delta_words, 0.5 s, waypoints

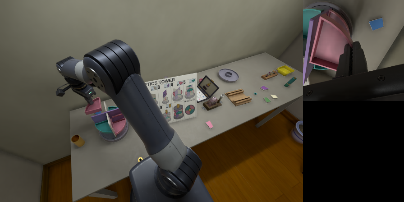R -327 541 423, 0 100 0, -86 0 51, 2. Base. Camera 760, 0 78 62, 100 0 0

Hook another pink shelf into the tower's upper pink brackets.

R right 4 down 31 near 2 ccw 3 close 2 B500500500
